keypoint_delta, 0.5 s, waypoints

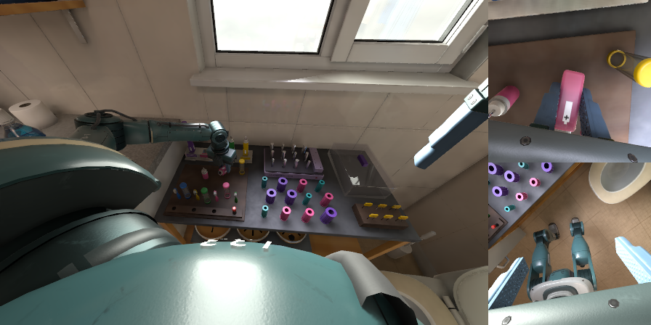R 267 135 105, 0 100 0, 85 0 -53, 110. L -85 545 476, 4 100 8, 92 0 -40, 24. Base. Head 32 47. Camera 603, 0 73 68, 100 0 0

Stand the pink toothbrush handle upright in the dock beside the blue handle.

R500500500 L513501514489499463491499436 B500500500
